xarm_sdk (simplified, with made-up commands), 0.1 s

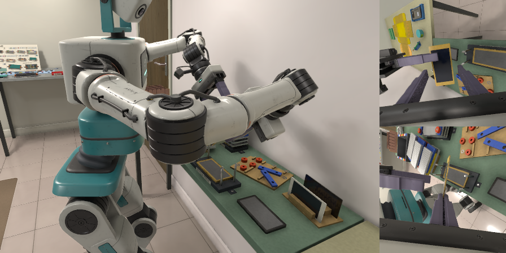R 397 -182 204, -36 61 -71, 35 -61 -71, 2. L 400 -117 229, 35 -61 -71, -35 61 -71, 79. Base. Camera 215 -836 500, 9 92 -37, 100 -9 2
right.set_servo_cartesian([397.0, -181.9, 204.2, -134.8, 0.1, 30.0])
right.set_gripper_position(11)
left.set_servo_cartesian([399.6, -116.7, 229.3, -135.2, -0.1, -150.1])
left.set_gripper_position(525)
base.move(0.0, 0.0, 0.0)

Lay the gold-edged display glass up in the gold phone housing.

right.set_servo_cartesian([397.1, -181.8, 204.2, -134.8, 0.1, 30.0])
right.set_gripper_position(2)
left.set_servo_cartesian([405.6, -125.7, 219.3, -135.2, -0.1, -150.2])
